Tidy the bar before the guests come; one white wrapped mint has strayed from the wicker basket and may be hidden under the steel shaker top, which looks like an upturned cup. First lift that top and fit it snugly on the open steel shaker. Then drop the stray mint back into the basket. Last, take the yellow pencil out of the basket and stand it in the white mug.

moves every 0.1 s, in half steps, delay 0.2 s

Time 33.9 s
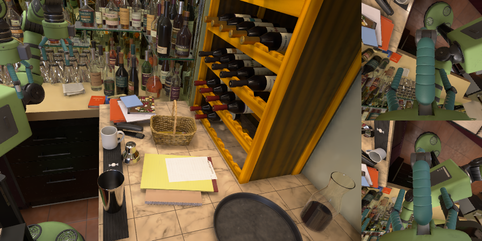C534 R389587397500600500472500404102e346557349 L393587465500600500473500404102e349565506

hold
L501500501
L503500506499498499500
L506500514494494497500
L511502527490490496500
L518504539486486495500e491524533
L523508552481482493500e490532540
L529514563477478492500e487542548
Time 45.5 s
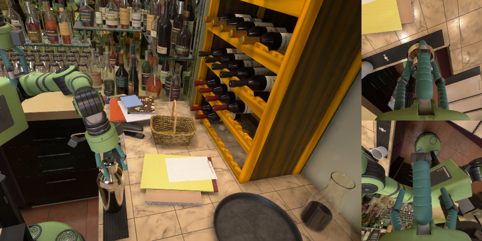C534 R386578398501600500472500404102e346548349 L465633374525597497540487409054e415592432

hold
L511550494
L507534496
L506516497
L503500497
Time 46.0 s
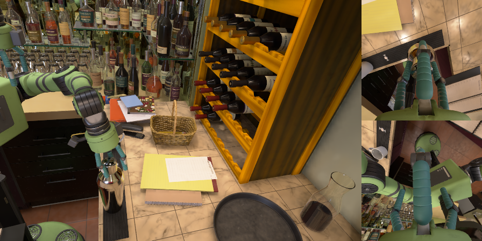C534 R387578398500600500472500404102e346548349 L465633374525597497540487409054e415592433

L501492499
L499488499
L497490500
L494500500
L496508502
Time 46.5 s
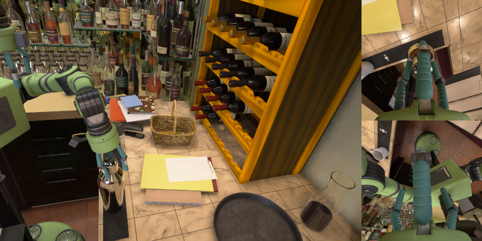C534 R389578397500600501472500404102e346548349 L465633374524597498540488409054e415591433

hold
hold
hold
hold
hold
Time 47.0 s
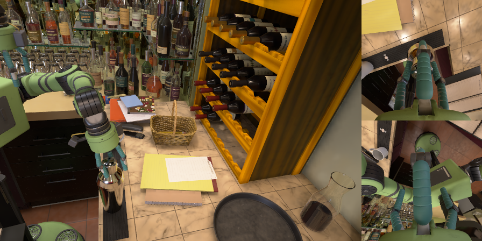C534 R389578397500600500472500404102e346548349 L465633374524597498540488409054e415591434

L500504500500500500515
hold
L501504499
hold
L499496499
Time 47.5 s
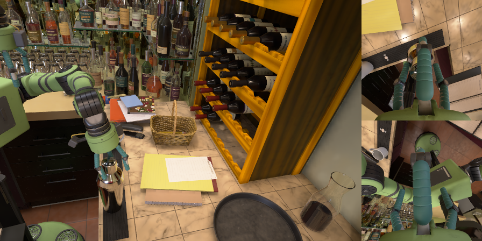C534 R389578397500600500472500404102e346548349 L465634374524597498540488409069e415592434

L492474500
L486446500
L479420502
L476412505
L465434522
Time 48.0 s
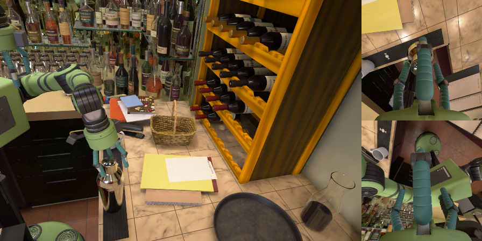C534 R389578397500600500472500404102e346548349 L463627374524597498540488409069e413589433

L457468542e508460573
L448506572501498501500
L446532595500496503500
L459562604500488508500
L476586601499482513500
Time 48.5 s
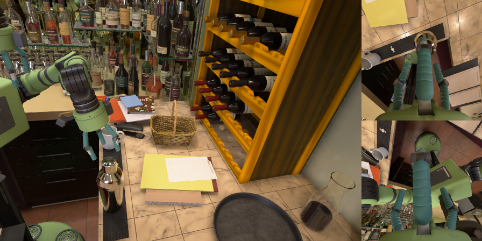C534 R389578397500600501472501404102e346548349 L455621383524597498540488409069e415581447

L494606594498476517500
L503614588498474517500
L508614587499474518500
L508612587500474517500
L507612589499476516500
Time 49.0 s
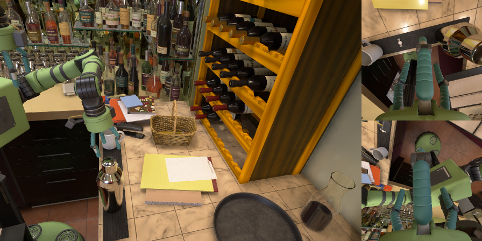C534 R389578397500600501472501404102e346548349 L453643404514599500556492418069e421589469

L504612586499476516500e505550571
L499612579498478514500
L494608568498478514500
L487598554499482513500
L484584543499486510500
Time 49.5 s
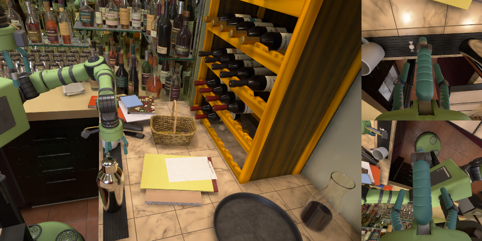C534 R389578398500600500472500404102e346548349 L453663419504600500568497427069e422600483

L488554527500492506500
hold
hold
hold
hold
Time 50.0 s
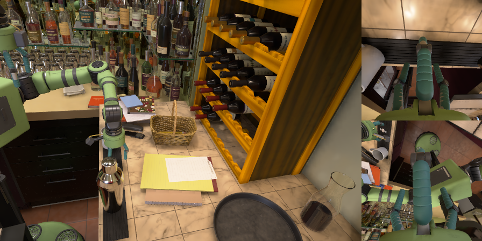C534 R389578397500600500472500404102e346548349 L451674425500600500573500432069e422605488

hold
L501518501500500500465
L501534501500502500500
L501544501
L500538500
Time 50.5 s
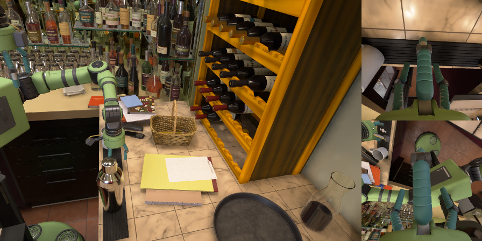C534 R389578397500600500472500404102e346548349 L451677425500600500573500431038e422606487

L500526500
hold
hold
hold
L500502500500500500485
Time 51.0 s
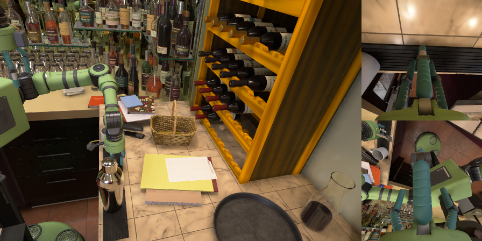C534 R389578397500600500472500404102e346548349 L451681425500600500572500431034e423609487

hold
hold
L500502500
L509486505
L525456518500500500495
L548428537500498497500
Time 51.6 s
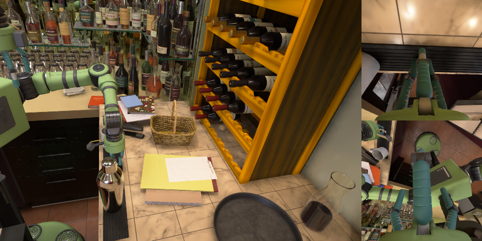C534 R389578397500600500472500404102e346548349 L451681425500600500572500431022e423609487

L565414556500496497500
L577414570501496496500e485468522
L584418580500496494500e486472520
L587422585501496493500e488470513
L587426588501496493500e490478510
